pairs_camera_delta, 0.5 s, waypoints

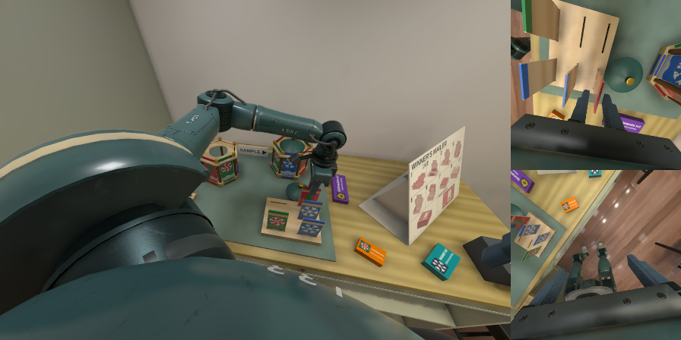R 307 125 155, 0 72 69, 67 52 -54, 110. L 196 62 583, 0 72 69, 18 -68 71, 25. Base. Head 48 44. Camera 595, 0 -72 -69

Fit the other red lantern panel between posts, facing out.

R: position x=+0 y=+0 z=+0 | L: position x=+0 y=+0 z=+0 grip=-25 | base forward=+0 left=+0 turn_left=+0.0
